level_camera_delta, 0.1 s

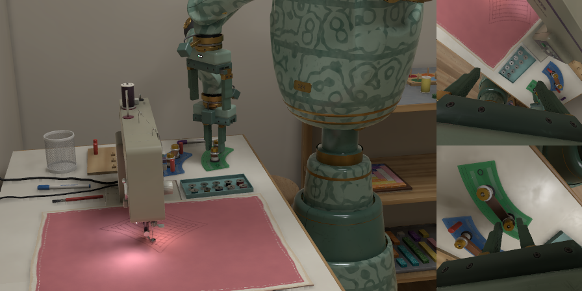R -22 647 1855, 0 100 1, 88 1 -47, 29. L -29 444 1605, 0 100 0, -63 0 78, 110. Base. Camera 696, -1 33 94, 100 2 0

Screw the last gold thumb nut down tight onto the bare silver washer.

R500500500500500500471 L500500500 B500500500
